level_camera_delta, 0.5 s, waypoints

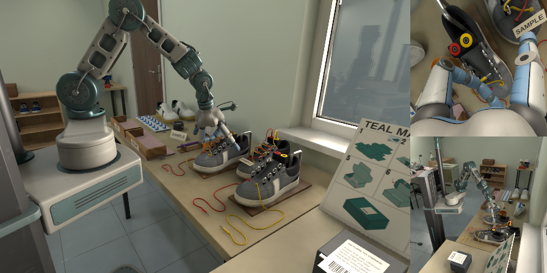R 41 346 870, 21 95 24, -67 32 -67, 0, tips 0 -8 127, 110 0 150, 0 8 128, -113 0 147. Base. Camera 456, 0 35 94, 100 0 0

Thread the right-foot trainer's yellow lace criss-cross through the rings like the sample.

R493530494506494492500t500505495i498500501m500491493r510500506 B500500500
